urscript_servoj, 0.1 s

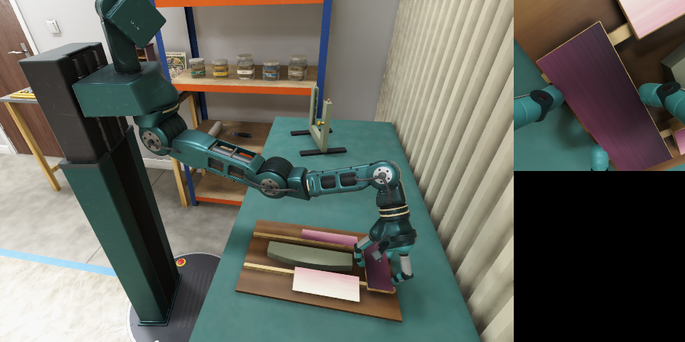R joints 19 70 42 -30 -85 -133, 659 -258 30, 0 0 -100, -33 94 0, 73, tips 0 -44 152, 42 24 152, -37 21 151. Torso joints 446. Base. Camera 380 -716 637, -5 82 -57, 100 3 -4
servoj([0.3315, 1.2188, 0.7336, -0.5307, -1.4880, -2.3238])
rq_move(128)
set_thumb([0.000, -0.044, 0.152])
set_index([0.042, 0.024, 0.152])
set_middle([-0.037, 0.021, 0.151])
set_torso([0.446])
set_base([0.000, 0.000, 0.0000])

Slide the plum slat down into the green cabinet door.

servoj([0.3255, 1.2347, 0.7691, -0.5395, -1.5279, -2.3335])
rq_move(154)
set_thumb([0.000, -0.039, 0.151])
set_index([0.030, 0.017, 0.150])
set_middle([-0.030, 0.017, 0.150])
